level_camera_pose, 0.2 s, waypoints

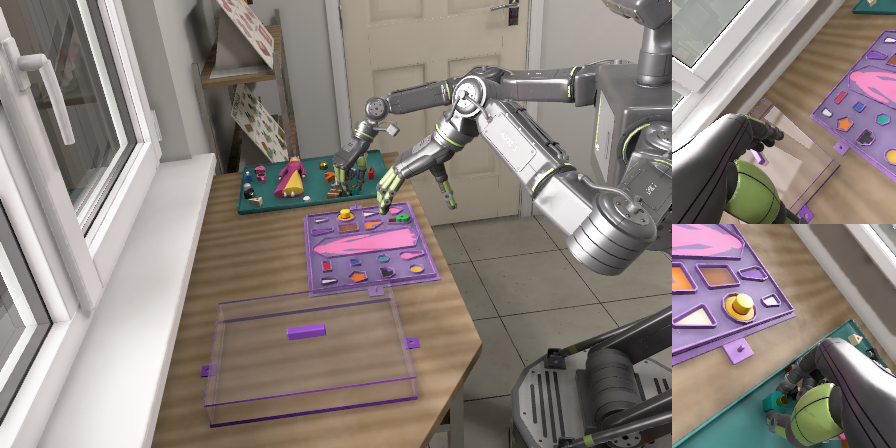R -31 737 1493, 0 100 0, -85 0 -53, 8, tips 15 29 124, 16 60 125, 6 44 72, -10 40 63, -21 39 57. L 94 521 970, 0 100 0, 98 0 -21, 96, tips 15 12 123, 21 -106 124, 4 -106 125, -13 -107 122, -28 -104 102. Base. Camera 762, -5 49 87, 99 11 0
R492684623500600500415500447008t500500500i500500500m500500500r500500500l500500500 L524630493500600500598500479096t500500500i500500500m500500500r500500500l500500500 B500500500

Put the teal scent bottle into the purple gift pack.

R492681623500600500415500447000t501513497i502489497m500500498r500500497l501501498
